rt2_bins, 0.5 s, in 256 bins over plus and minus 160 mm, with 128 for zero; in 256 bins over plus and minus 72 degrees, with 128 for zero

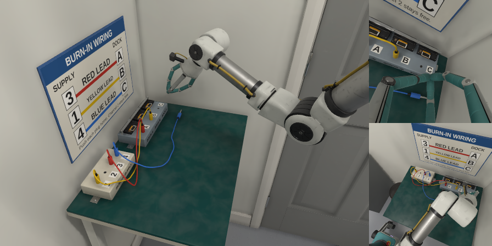R 632 -577 134, 59 -20 -78, -17 -98 11, 0, tips 0 -6 200, 5 2 200, -5 3 200. Base. Camera 319 288 669, 22 -76 -60, -96 -28 0

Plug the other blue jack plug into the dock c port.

0 120 122 123 121 138 142 221 128 112 129 145 138 130 112 138 130 128 128 128
